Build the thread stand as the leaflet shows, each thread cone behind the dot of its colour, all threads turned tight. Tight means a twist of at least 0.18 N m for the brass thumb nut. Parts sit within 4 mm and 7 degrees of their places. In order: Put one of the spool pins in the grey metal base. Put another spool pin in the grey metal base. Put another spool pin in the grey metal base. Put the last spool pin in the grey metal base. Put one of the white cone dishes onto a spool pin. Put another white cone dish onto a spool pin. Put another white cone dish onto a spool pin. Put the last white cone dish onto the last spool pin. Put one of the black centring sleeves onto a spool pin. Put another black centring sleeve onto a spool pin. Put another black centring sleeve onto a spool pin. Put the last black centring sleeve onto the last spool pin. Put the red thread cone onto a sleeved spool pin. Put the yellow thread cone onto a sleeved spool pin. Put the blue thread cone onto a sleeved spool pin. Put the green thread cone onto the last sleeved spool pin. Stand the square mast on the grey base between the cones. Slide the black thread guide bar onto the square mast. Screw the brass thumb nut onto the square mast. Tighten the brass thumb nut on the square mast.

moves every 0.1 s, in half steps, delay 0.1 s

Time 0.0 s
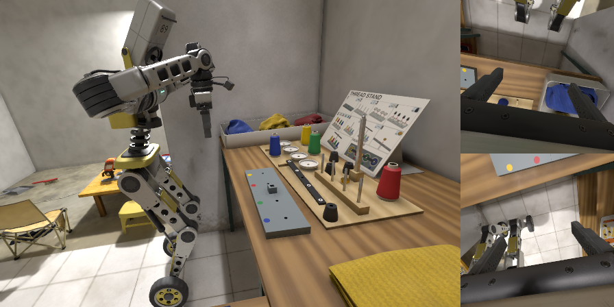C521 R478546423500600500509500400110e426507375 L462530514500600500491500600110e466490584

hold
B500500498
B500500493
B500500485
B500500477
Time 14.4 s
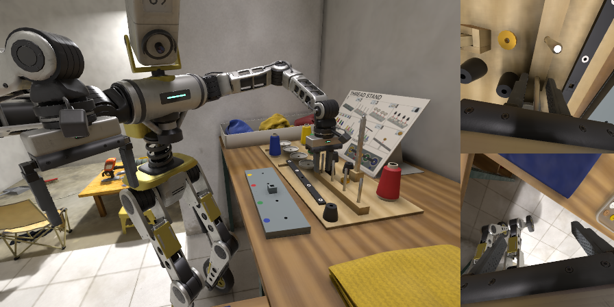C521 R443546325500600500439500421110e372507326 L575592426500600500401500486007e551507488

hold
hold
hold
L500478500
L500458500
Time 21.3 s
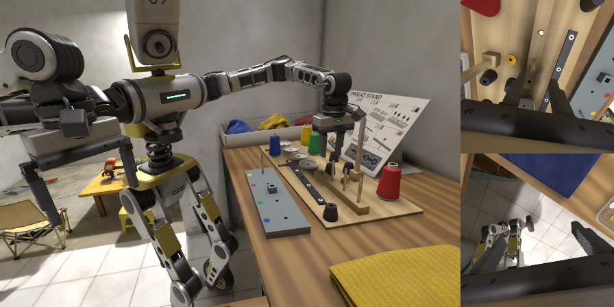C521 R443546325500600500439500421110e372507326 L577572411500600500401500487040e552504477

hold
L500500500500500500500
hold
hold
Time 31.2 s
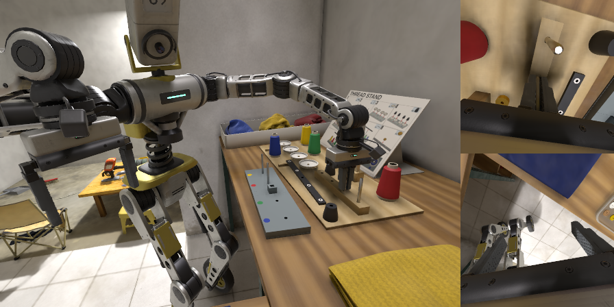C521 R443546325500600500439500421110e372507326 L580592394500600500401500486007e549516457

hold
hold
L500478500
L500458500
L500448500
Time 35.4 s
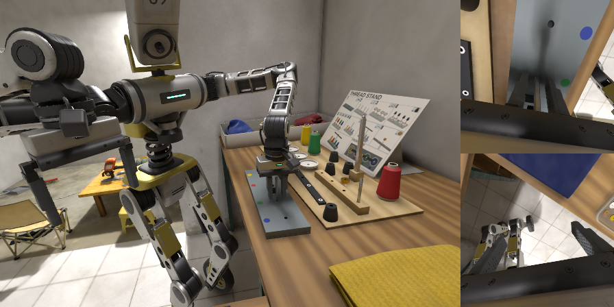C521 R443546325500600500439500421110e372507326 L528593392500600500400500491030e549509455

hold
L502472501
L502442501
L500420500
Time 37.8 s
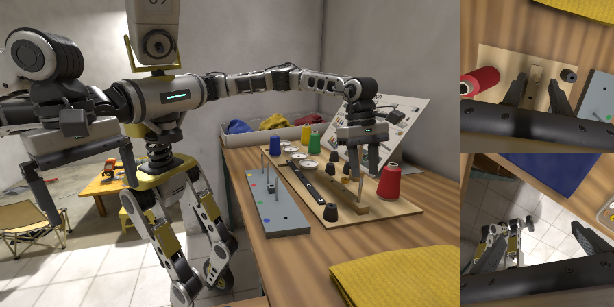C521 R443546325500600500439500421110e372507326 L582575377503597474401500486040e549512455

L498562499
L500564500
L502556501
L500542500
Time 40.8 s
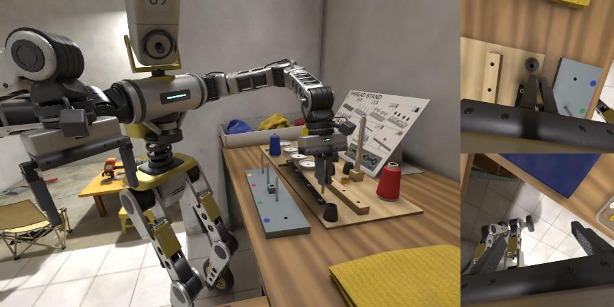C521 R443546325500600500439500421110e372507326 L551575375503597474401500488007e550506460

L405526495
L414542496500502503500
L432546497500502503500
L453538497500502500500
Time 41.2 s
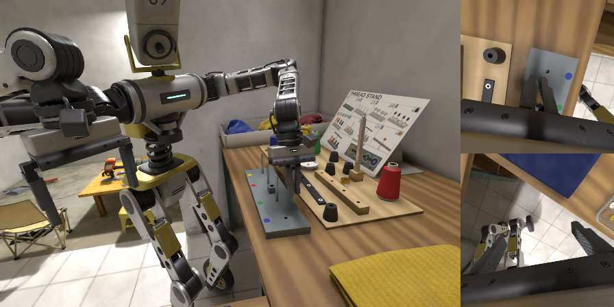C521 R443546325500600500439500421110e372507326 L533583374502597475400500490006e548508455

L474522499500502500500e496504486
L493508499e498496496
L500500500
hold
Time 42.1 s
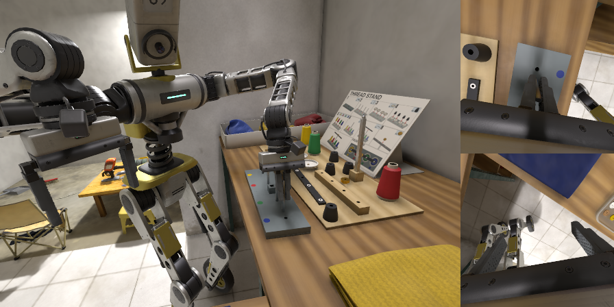C521 R443546325500600500439500421110e372507326 L530583374502597474400500491007e548507454

hold
hold
L501500483
L504502467498500499500
L503506471
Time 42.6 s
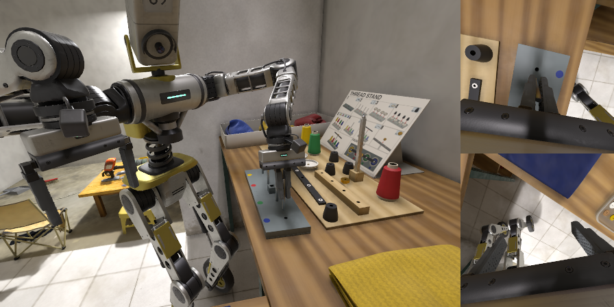C521 R443546325500600500439500421110e372507326 L530583372502597474400500491007e547507451

L503510487
L503512497
L500514500
L498516499
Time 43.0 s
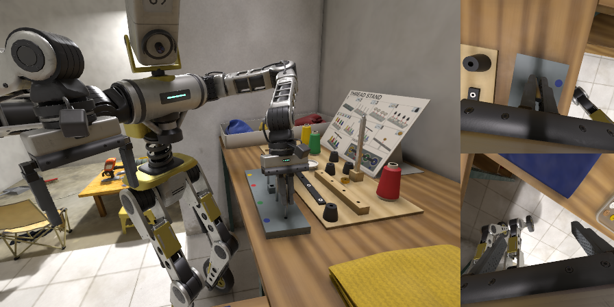C521 R443546325500600500439500421110e372507326 L530585369502597474400500491007e547509449

L500518500
L502520501
L500520500
L500512500
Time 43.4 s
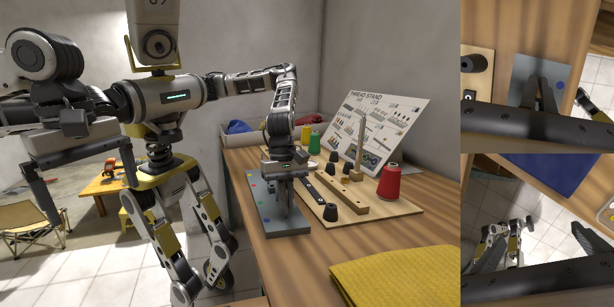C521 R443546325500600500439500421110e372507326 L530589369502597474400500491007e546511449

hold
hold
L500500500500500500523
hold
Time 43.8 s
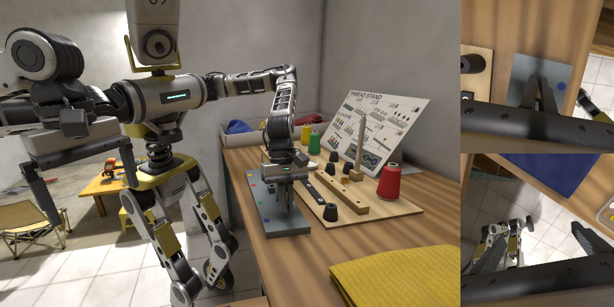C521 R443546325500600500439500421110e372507326 L530590369502596474400500491016e546511449

hold
hold
L500500500
hold
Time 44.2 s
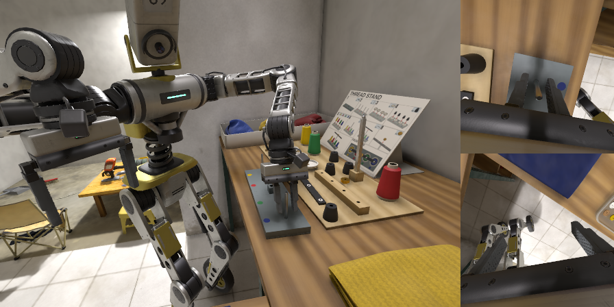C521 R443546325500600500439500421110e372507326 L530590369502597474400500491030e546511449

hold
hold
hold
hold
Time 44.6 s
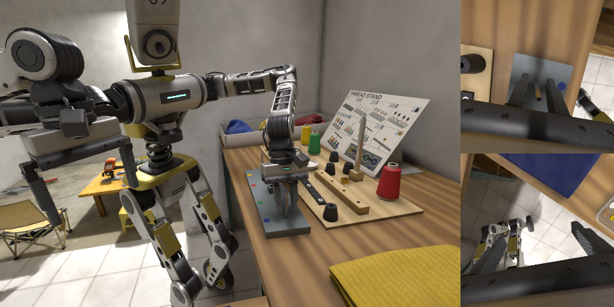C521 R443546325500600500439500421110e372507326 L530590369502597474400500491030e546511449

L500472500
L500442500
L500418500
L500412506
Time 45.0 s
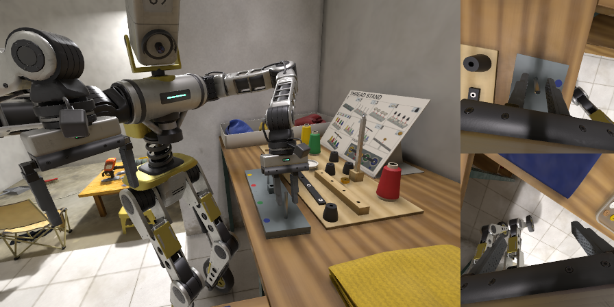C521 R443546325500600500439500421110e372507326 L530577369502596474400500491030e547506450

L506414524
L511426546e507454550
L516454574
L520482595502498501540
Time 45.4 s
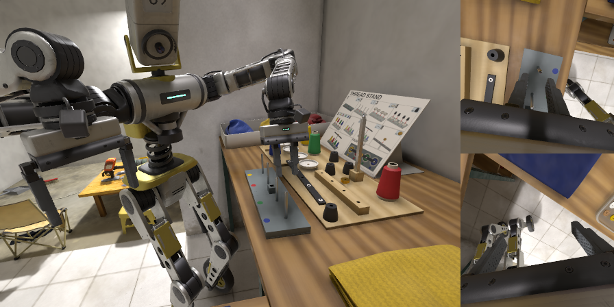C521 R443546325500600500439500421110e372507326 L532564379503596474400500491030e548497462

L522498605502498501540
L522502607500500500540
L522502607500500500530
L522504607
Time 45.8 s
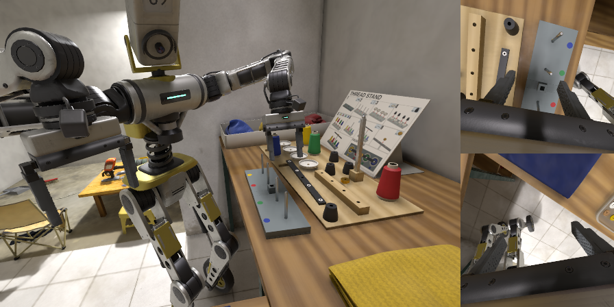C521 R443546325500600500439500421110e372507326 L537564401503596473400500490093e550499486

L523504606e480514611
L523504606
L523502606503498500500
L523502606
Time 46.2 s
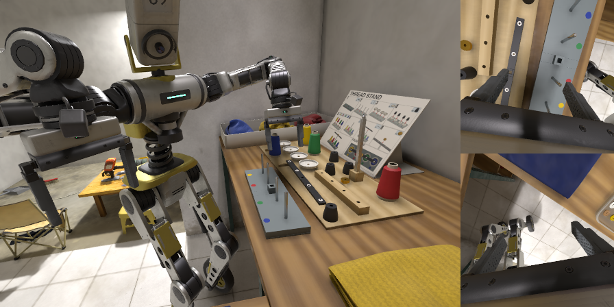C521 R443546325500600500439500421110e372507326 L542564424503596474401500490093e544504510

L523504606
L522504607500498500500
L522502607
L523502606
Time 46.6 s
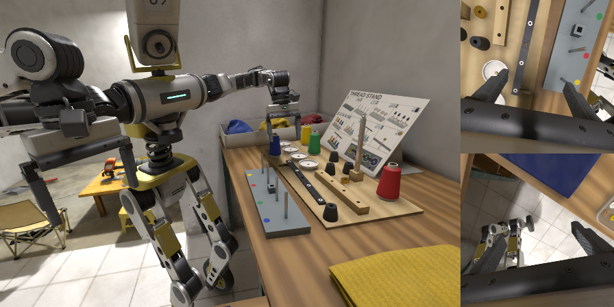C521 R443546325500600500439500421110e372507326 L547565447503596473401500489093e529514532

L523502606
L523504606502498501500e419550550
L523504606
L523502606
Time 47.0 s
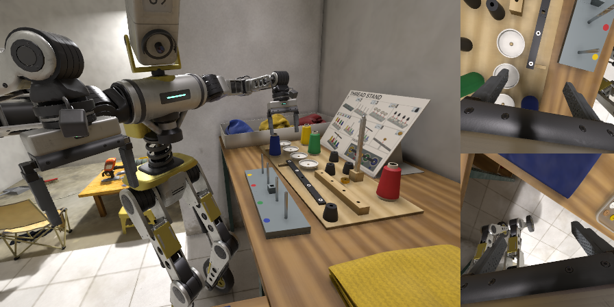C521 R443546325500600500439500421110e372507326 L552565470503596473401500488093e511524544

L522502607
L523504606503498500500e441528518
L523508606e451522511
L525514604e460518508
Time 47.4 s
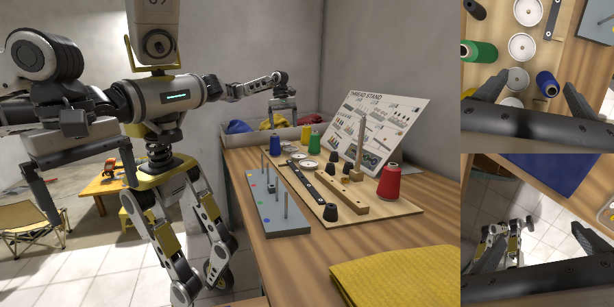C521 R443546325500600500439500421110e372507326 L556566493503597474401500487093e498530548

L521532599e464512506
L521550590500498500500e466508506
L518568581e473508504
L514578567e484512500
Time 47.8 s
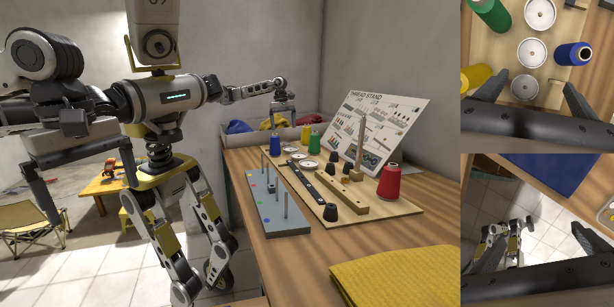C521 R443546325500600500439500421110e372507326 L561576512503596474401499487093e491532549

L510574550e490510499
L509558533e496506499
L506532518
L502510507
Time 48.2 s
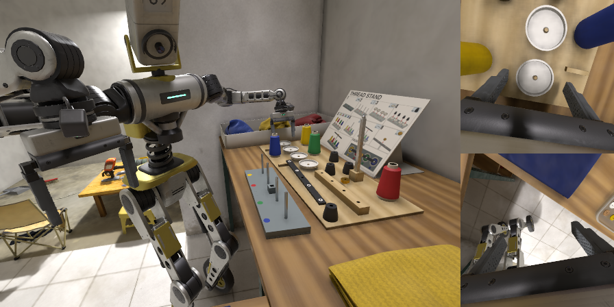C521 R443546325500600500439500421110e372507326 L562589520503596474401499486093e490534549

L500500500
hold
hold
hold
L501518498
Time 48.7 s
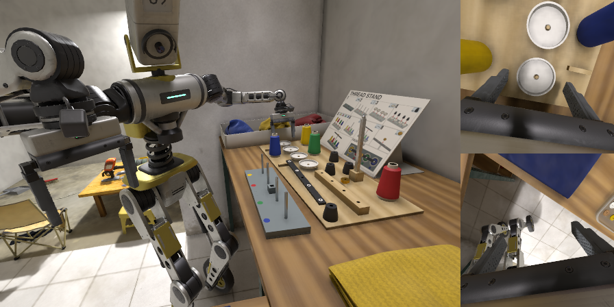C521 R443546325500600500439500421110e372507326 L562589520503597474401500486093e490534549

L501536498501498498500
L501538498
L498526499500500500500
L500514500e501506498
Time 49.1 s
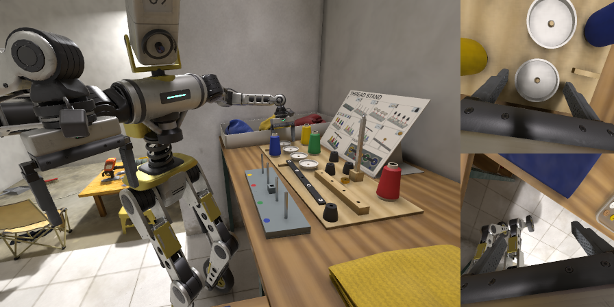C521 R443546325500600500439500421110e372507326 L562596520504597475401500486093e490534549

Le501506498
L500500500
hold
L500500500500500500460
L500500500500500500460
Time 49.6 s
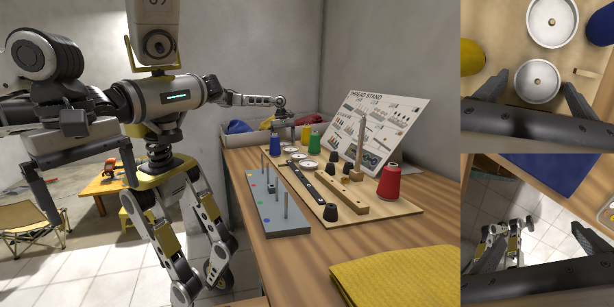C521 R443546325500600500439500421110e372507326 L562596520504597474401500486093e490535549

L500500500500500500460
L500500500500500500490
L500500500500500500490
L500500500500500500490
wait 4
L500472500500502500500
L500440500500504500500e497490503
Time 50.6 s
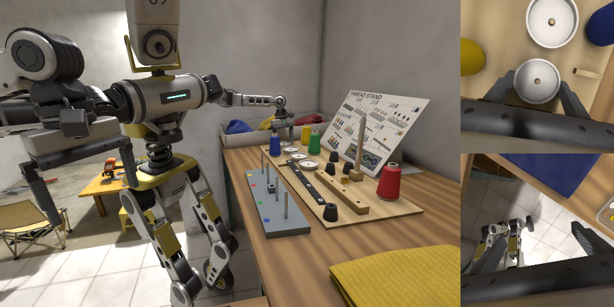C521 R443546325500600500439500421110e372507326 L562596520504597474401500486074e490534549

L498418496500508500500e503488503
L496412489500512500500e507492501
L489412473500518500500
L482420453500524500500
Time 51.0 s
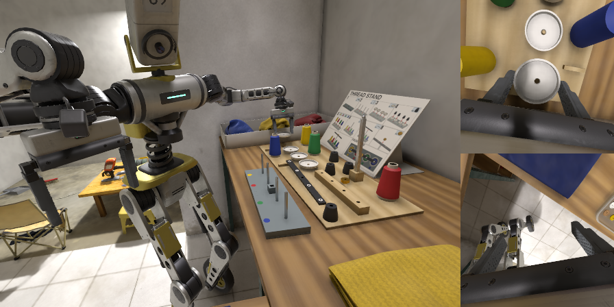C521 R443546325500600500439500421110e372507326 L562578518502597474400501493074e491532549

L470442433502532501500
L466462416499536502500e524494497
L464482407499538502500e528496495
L461494404499538502500e536492491
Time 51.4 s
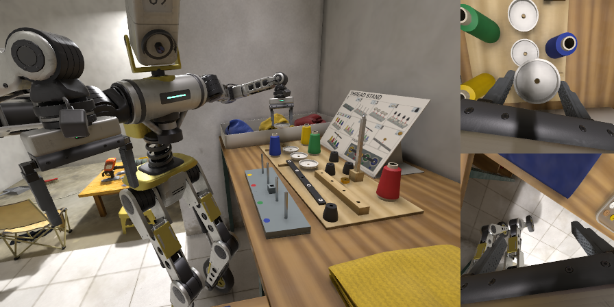C521 R443546325500600500439500421110e372507326 L555567503496597475401500517074e496530549

L461498404500538500500e538486493
L462498403500536500500e550482487
L462498403499536502500e559478482
L461498404499538502500
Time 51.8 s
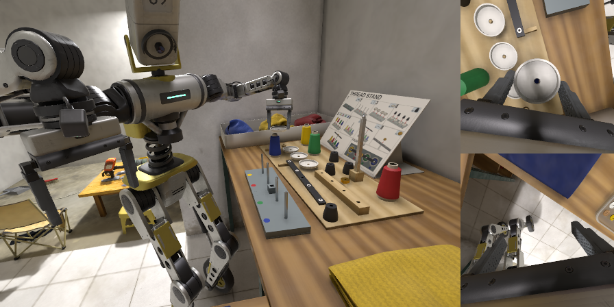C521 R443546325500600500439500421110e372507326 L547566482489597478410500544074e507526546

L461500404497538500500
L461506404497538500500
L464514407498538499500
L464522412500536500500
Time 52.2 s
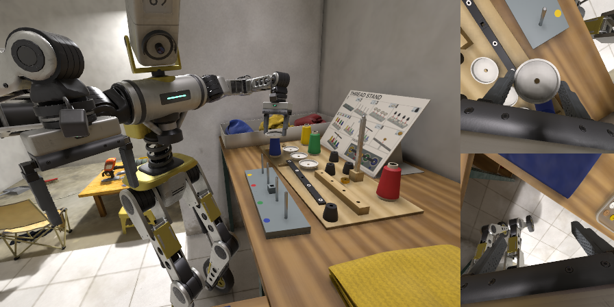C521 R443546325500600500439500421110e372507326 L538567462483597481426500567074e523517537

L469524425499530502500
L478524442499524502500e552470444
L490516468498514499500
L499504489
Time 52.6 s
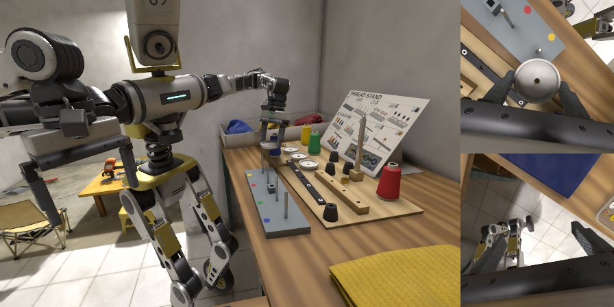C521 R443546325500600500439500421110e372507326 L532572447479597486442499581074e535511526

hold
hold
hold
hold
L485500487
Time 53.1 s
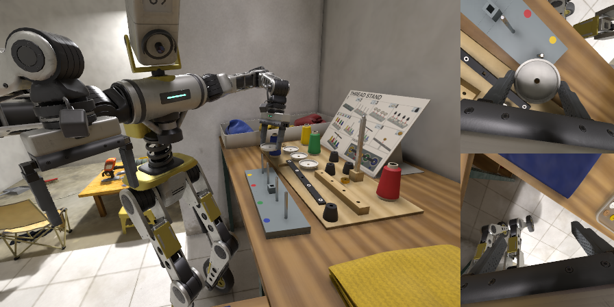C521 R443546325500600500439500421110e372507326 L532572447479597485442500582074e535511526

L467500474
L458500470
L461502472500500503500
L476510485
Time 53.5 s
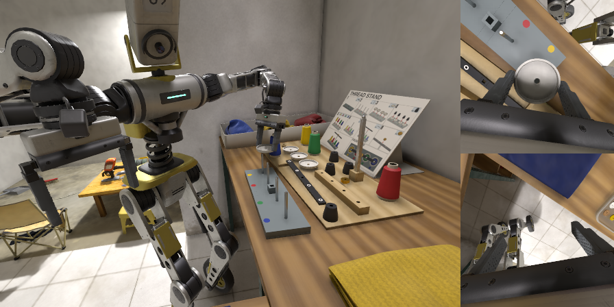C521 R443546325500600500439500421110e372507326 L526572442479597485442500582074e539509521

L491516495499500502500
L498520499
L500524500
L501534498
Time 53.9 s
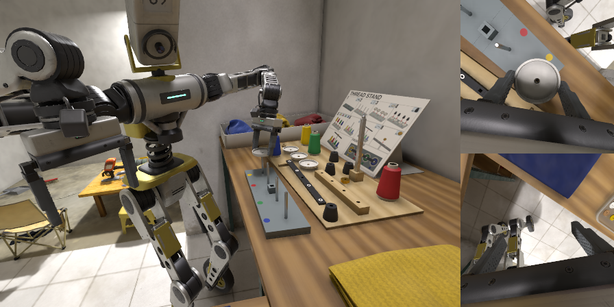C521 R443546325500600500439500421110e372507326 L523576441478596485442500582074e540510519

L501546498
L501560498e510506488
L500568500e512508479
L500562500
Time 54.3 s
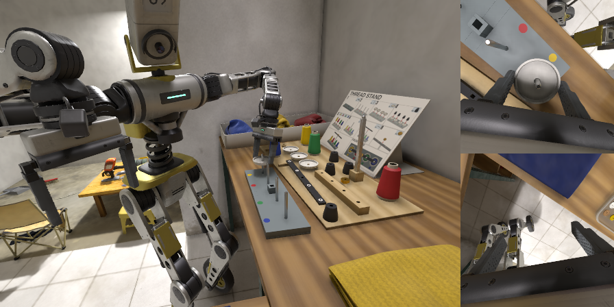C521 R443546325500600500439500421110e372507326 L524587440478596485442500582074e542512516

L502548501
L502526501
L500508500
L500500500500500500490
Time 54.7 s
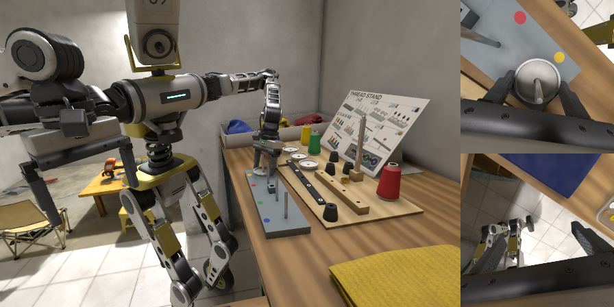C521 R443546325500600500439500421110e372507326 L524595440478596485442500582072e543514514

L500500500500500500490
L500500500500500500490
hold
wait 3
L500500500500500500514
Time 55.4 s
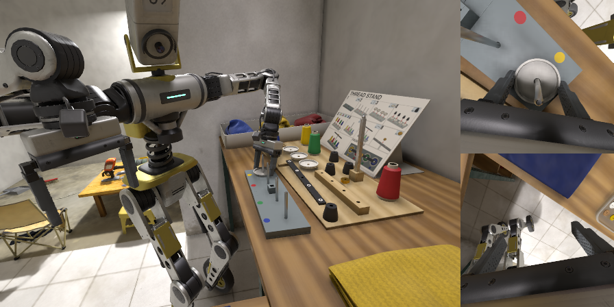C521 R443546325500600500439500421110e372507326 L524595440478596485442500582072e543514514

hold
hold
hold
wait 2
L502472501
